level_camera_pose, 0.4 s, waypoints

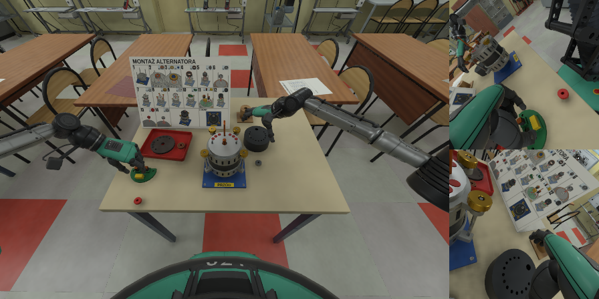R 132 465 472, 0 100 1, -64 -1 77, 96, tips 15 -31 112, 21 124 112, 4 125 114, -13 125 110, -29 118 91. L -313 486 295, 0 100 -1, -100 0 1, 25, tips 15 -19 124, 15 -75 125, 6 -43 74, -10 -40 66, -21 -39 60. Base. Head 0 48. Camera 1365, 0 78 63, 100 0 0
R533616368500600501436499577096t500500500i500500500m500500500r500500500l500500500 L422622324500600499400500501025t500500500i500500500m500500500r500500500l500500500 B500500500 E500500

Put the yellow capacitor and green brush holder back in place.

Rl499502497 L422630324500600499400500501026m500500499
